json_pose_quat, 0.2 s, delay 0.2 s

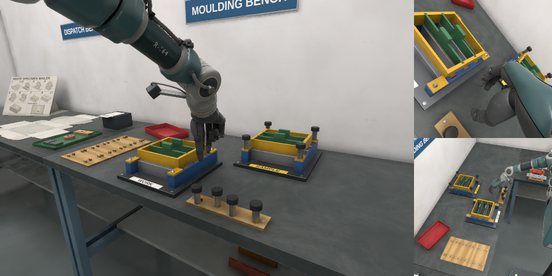R 453 -469 118, 0 2 -100, 92 40 1, 43, tips 15 18 124, 23 76 125, 6 76 125, -9 40 67, -21 39 59. Base. Camera -40 -820 347, 79 54 -30, 56 -83 -3
{"arm": {"position": [0.453, -0.469, 0.118], "rotation": [0.005, -0.549, -0.836, -0.008], "gripper": 0.043, "thumb": [0.015, 0.018, 0.124], "index": [0.023, 0.076, 0.125], "middle": [0.006, 0.076, 0.125], "ring": [-0.009, 0.040, 0.067], "little": [-0.021, 0.039, 0.059]}, "base": [0.000, 0.000, 0.000]}

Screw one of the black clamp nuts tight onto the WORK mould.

{"arm": {"position": [0.419, -0.531, 0.106], "rotation": [0.001, -0.533, -0.846, -0.003], "gripper": 0.037, "thumb": [0.015, 0.022, 0.124], "index": [0.023, 0.072, 0.125], "middle": [0.006, 0.073, 0.125], "ring": [-0.010, 0.041, 0.065]}}
